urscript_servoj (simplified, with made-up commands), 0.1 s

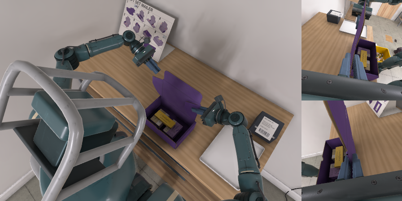R joints 63 39 -70 82 123 -57 -67, 520 -54 1025, -1 86 -51, 100 0 -2, 6. L joints 79 55 -81 77 142 -69 -79, 533 202 1097, 3 -87 -50, -100 -4 0, 9. Torso joints 471. Base. Camera 46 -220 1811, 39 38 -84, 68 -74 -2
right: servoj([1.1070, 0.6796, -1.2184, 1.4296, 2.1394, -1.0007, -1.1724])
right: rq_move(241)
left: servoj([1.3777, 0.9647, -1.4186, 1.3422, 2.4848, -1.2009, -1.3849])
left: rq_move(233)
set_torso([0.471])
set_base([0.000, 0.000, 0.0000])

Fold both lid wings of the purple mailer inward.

right: servoj([1.1074, 0.6824, -1.2195, 1.4350, 2.1360, -0.9937, -1.1666])
right: rq_move(255)
left: servoj([1.3393, 0.9552, -1.4093, 1.2772, 2.4811, -1.1739, -1.4097])
left: rq_move(232)
set_base([0.000, 0.000, -0.0001])
